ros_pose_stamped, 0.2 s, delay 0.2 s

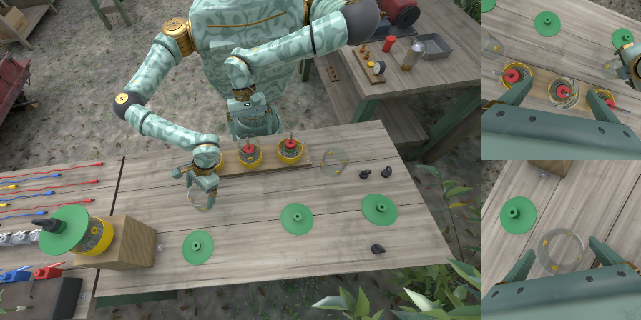R 575 -240 890, 30 -36 -89, -77 -64 0, 104. L 437 -32 1010, 45 5 -89, 10 -100 0, 104. Base. Camera 870 -33 1581, -51 -7 -86, 8 99 -12
right_pose: {position: {x: 0.5752, y: -0.2401, z: 0.8900}, orientation: {x: 0.880, y: -0.412, z: 0.216, w: 0.101}}
right_gripper: {position: 0.1042}
left_pose: {position: {x: 0.4368, y: -0.0320, z: 1.0095}, orientation: {x: -0.971, y: -0.048, z: -0.233, w: 0.012}}
left_gripper: {position: 0.1038}
base: {forward: 0.0000, left: 0.0000, turn_left: 0.000}

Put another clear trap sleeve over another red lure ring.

right_pose: {position: {x: 0.5757, y: -0.2390, z: 0.8858}, orientation: {x: 0.879, y: -0.410, z: 0.218, w: 0.105}}
right_gripper: {position: 0.0866}
left_pose: {position: {x: 0.4584, y: 0.0564, z: 1.0033}, orientation: {x: -0.978, y: 0.043, z: -0.202, w: -0.010}}
base: {forward: 0.0002, left: 0.0000, turn_left: 0.000}
